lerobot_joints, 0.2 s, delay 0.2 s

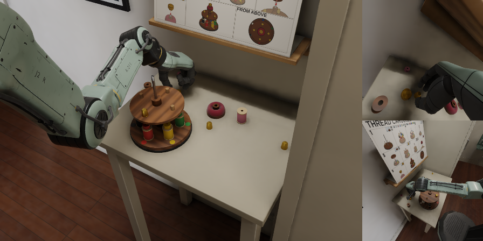R joints -34 17 73 -26 -63 48, 617 281 39, 0 0 -100, 99 -13 0, 27, tips 19 33 148, 31 79 150, 8 80 150, -13 49 80. Torso joints 787. Camera 41 -454 800, 44 56 -70, 73 -67 -8
{"j1.pos": -33.9, "j2.pos": 17.3, "j3.pos": 72.9, "j4.pos": -26.5, "j5.pos": -63.3, "j6.pos": 47.8, "grip.pos": 23, "thumb_x.pos": 19.2, "thumb_y.pos": 33.4, "thumb_z.pos": 148.4, "index_x.pos": 30.8, "index_y.pos": 79.0, "index_z.pos": 149.9, "middle_x.pos": 7.9, "middle_y.pos": 79.6, "middle_z.pos": 150.0, "ring_x.pos": -13.4, "ring_y.pos": 48.6, "ring_z.pos": 79.9, "t1.pos": 787.0}

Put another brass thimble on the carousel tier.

{"j1.pos": -33.9, "j2.pos": 17.6, "j3.pos": 69.3, "j4.pos": -27.3, "j5.pos": -60.3, "j6.pos": 49.6, "grip.pos": 15, "thumb_x.pos": 19.2, "thumb_y.pos": 38.4, "thumb_z.pos": 148.4, "index_x.pos": 30.8, "index_y.pos": 74.0, "index_z.pos": 149.9, "middle_x.pos": 8.0, "middle_y.pos": 74.6, "middle_z.pos": 150.0, "ring_x.pos": -13.4, "ring_y.pos": 48.6, "ring_z.pos": 80.0, "t1.pos": 787.1}
